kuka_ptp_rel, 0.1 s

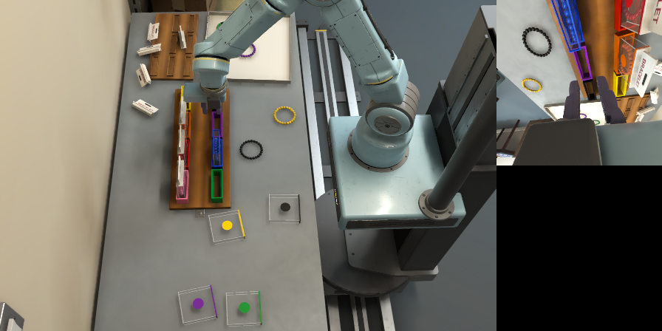R joints 21 27 18 116 -26 47 -94, 497 -60 133, -2 -2 -100, 100 -5 -2, 24. Torso joints 494. Base. Camera 442 833 1281, -2 -53 -85, -100 3 0

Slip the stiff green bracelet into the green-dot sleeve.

PTP_REL {A1 2.87, A2 0.28, A3 -0.44, A4 -0.20, A5 0.28, A6 -0.51, A7 -2.39}
GRIP(27.3)
